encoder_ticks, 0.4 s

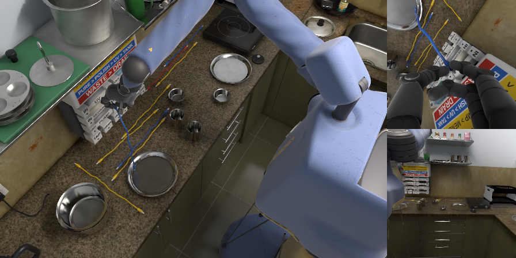R joints 119 4 -112 99 -70 -7 153, 832 142 428, 53 -3 -85, 73 52 44, 0, tips 0 -16 171, 15 4 173, -15 -26 119. Torso joints 859. Base. Camera 105 672 1502, 30 -47 -83, -84 -54 0
3401,2094,769,3177,1252,1974,3790,0,0,-16,171,15,4,173,-15,-26,119,859,0,0,2048

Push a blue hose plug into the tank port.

3400,2094,769,3178,1253,1973,3790,0,0,-8,168,15,-6,169,-15,-26,119,859,0,0,2048
